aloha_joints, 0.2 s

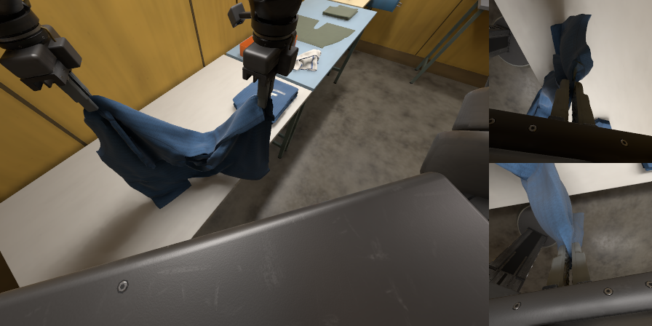R joints 136 23 -104 122 -70 38 -32, 404 -141 1240, 0 0 -100, 68 -73 0, 6. L joints 139 28 -121 107 -73 39 79, 487 236 1246, 0 0 -100, 99 10 0, 7. Torso joints 813. Base. Head -15 60. Camera 115 -17 1492, 48 -13 -87, -26 -97 0
[2.420, 0.491, -2.105, 1.864, -1.278, 0.673, 1.373, 0.06, 2.377, 0.397, -1.821, 2.130, -1.220, 0.666, -0.559, 0.06, 0.813, 0.000, 0.000, 0.000, -0.263, 1.048]

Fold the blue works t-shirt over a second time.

[2.461, 0.494, -2.130, 1.876, -1.265, 0.701, 1.366, 0.07, 2.415, 0.421, -1.835, 2.126, -1.230, 0.697, -0.655, 0.07, 0.813, 0.000, 0.000, 0.000, -0.263, 1.048]
